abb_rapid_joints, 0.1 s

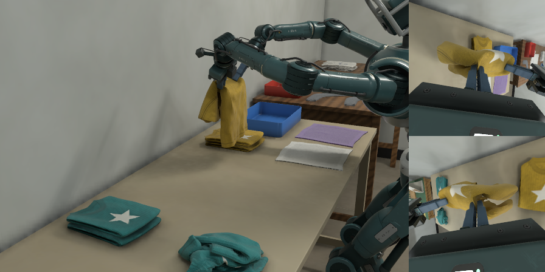R joints 113 8 -107 62 -55 50 40, 607 86 306, 31 56 -77, 22 -83 -52, 5. L joints 102 46 -88 71 119 -70 16, 611 216 307, 31 -57 -76, -22 -82 53, 4. Torso joints 354. Base. Camera -100 1839 676, 41 -86 -30, -90 -43 0
T_ROB_R: MoveAbsJ [112.5,7.7,-107.1,61.9,-55.1,49.9,40.1], vmax, fine, tool0;
T_ROB_R: g_MoveTo 4.7;
T_ROB_L: MoveAbsJ [102.0,46.5,-88.1,70.6,119.0,-70.1,15.9], vmax, fine, tool0;
T_ROB_L: g_MoveTo 4.2;
Set_torso [354.3];
Set_base [0.0,0.0,0.0];

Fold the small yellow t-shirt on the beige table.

T_ROB_R: MoveAbsJ [112.7,11.3,-107.3,64.4,-56.7,48.2,37.8], vmax, fine, tool0;
T_ROB_R: g_MoveTo 0.0;
T_ROB_L: MoveAbsJ [101.8,44.5,-87.8,72.2,116.4,-66.3,17.9], vmax, fine, tool0;
T_ROB_L: g_MoveTo 0.0;
Set_base [0.0,0.1,0.0];
